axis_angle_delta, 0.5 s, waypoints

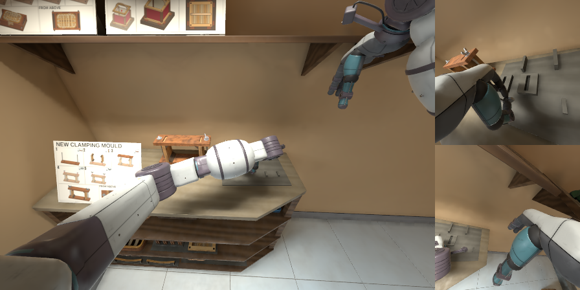R 738 -229 503, 0 1 -100, 99 -17 0, 119, tips 21 -14 152, 30 130 154, 6 130 155. L 781 18 76, 1 0 -100, -62 -78 -1, 5, tips 25 -38 133, 27 -72 136, 9 -54 80. Camera 189 22 642, 79 21 -58, 26 -97 0

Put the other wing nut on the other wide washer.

right position: 0.0 0.1 0.0; rotation: -0.98 0.13 -0.14 0.1; thumb: 0.0 0.0 0.0
left position: -1.6 11.7 8.7; rotation: -0.01 0.01 -1.00 9.1; gripper: 0.0; thumb: 0.0 -0.7 -0.3; index: 0.1 0.9 -0.5; middle: 0.0 0.0 -0.1
